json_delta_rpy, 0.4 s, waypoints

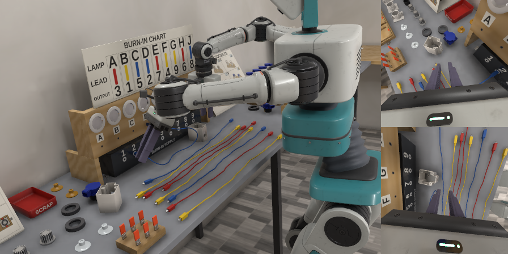R 494 -127 923, 7 -8 -99, -98 20 -8, 26. L 558 254 898, 35 46 -82, 80 -60 0, 24. Base. Camera -138 1121 1393, 47 -81 -35, -88 -46 -11

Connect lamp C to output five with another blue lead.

{"right": {"position": {"x": 9.9, "y": -145.2, "z": -33.5}, "rotation": {"roll": -14.8, "pitch": 4.5, "yaw": 4.6}}, "left": {"position": {"x": 6.0, "y": -29.6, "z": -36.7}, "rotation": {"roll": 0.1, "pitch": 0.2, "yaw": 6.8}}, "base": {"forward": 0.2, "left": 0.0, "turn_left": 0.0}}
